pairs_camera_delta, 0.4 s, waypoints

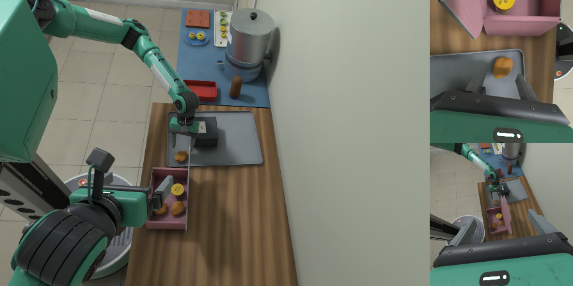R -146 71 515, 13 -25 96, 99 4 -13, 110. L -134 15 1138, -15 80 58, -98 -19 2, 64. Base. Camera 1043, 9 -54 -84

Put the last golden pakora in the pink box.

R: position x=+0 y=+0 z=+0 | L: position x=-13 y=+57 z=+27 rotation rx=+0.5 ry=-0.1 rz=+0.1 grip=-3 | base forward=+0 left=+0 turn_left=+0.0
